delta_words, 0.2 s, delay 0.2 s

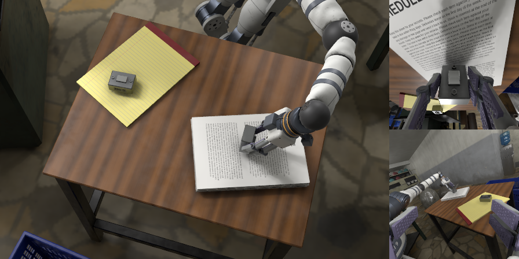R -210 1131 1202, 47 7 -88, -83 38 -41, 120. L 186 1287 594, -48 87 13, -27 0 -96, 49. Camera 1367, 2 90 44, 100 -2 0

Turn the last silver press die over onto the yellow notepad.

R away 1 L left 61 up 30 away 61 tipnear 4 cw 8 tipleft 7 close 10
